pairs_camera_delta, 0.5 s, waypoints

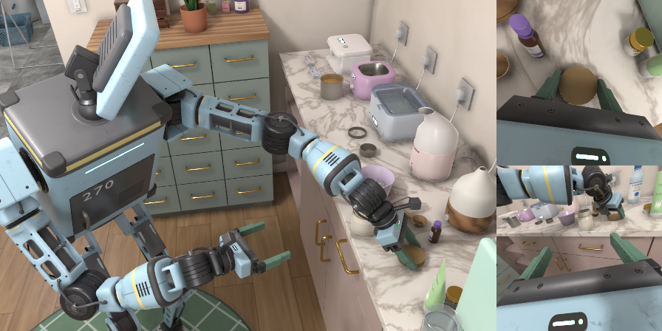R 61 189 1142, 87 -26 42, 49 50 -71, 110. L 426 229 1175, 63 74 24, -39 57 -72, 66. Camera 1792, -6 -79 -60

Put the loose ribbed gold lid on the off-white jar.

R: position x=+0 y=+0 z=+0 | L: position x=-8 y=-30 z=-15 rotation rx=-0.2 ry=-2.3 rz=-1.7 grip=-6
